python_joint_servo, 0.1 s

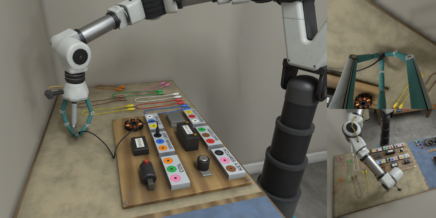R joints 78 47 -97 58 -97 68 -54, 651 -404 13, 9 -12 -99, -38 -92 7, 14, tips 0 -10 199, 16 10 201, -10 7 200. Torso joints 465. Base. Camera 785 384 474, -48 -76 -44, -85 53 0
arm.servo_j([1.353, 0.819, -1.696, 1.006, -1.696, 1.183, -0.937])
arm.gripper.move(0.014)
arm.move_thumb(0.000, -0.010, 0.199)
arm.move_index(0.016, 0.010, 0.201)
arm.move_middle(-0.010, 0.007, 0.200)
torso.move(0.465)
base.move(0.000, 0.000, 0.000)

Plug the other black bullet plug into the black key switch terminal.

arm.servo_j([1.378, 0.834, -1.693, 1.041, -1.697, 1.212, -0.922])
arm.gripper.move(0.012)
arm.move_thumb(0.000, -0.011, 0.200)
arm.move_index(0.014, 0.010, 0.200)
arm.move_middle(-0.009, 0.003, 0.199)
